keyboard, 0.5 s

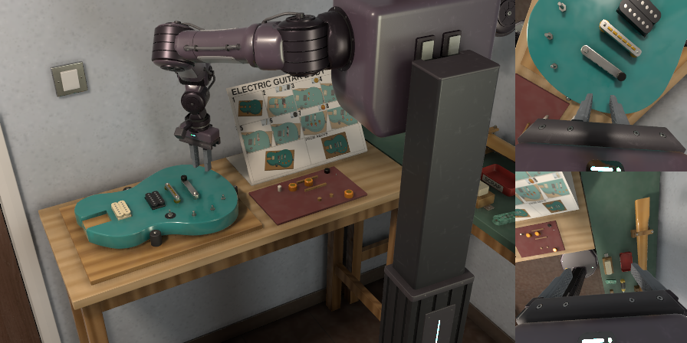R 488 636 1671, 0 100 0, 93 0 37, 110. L -190 925 1547, 0 100 0, -84 0 54, 31. Base. Camera 1045, -2 52 85, 100 3 0

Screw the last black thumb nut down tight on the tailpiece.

R> w1 L> d106 f10 w33 q61
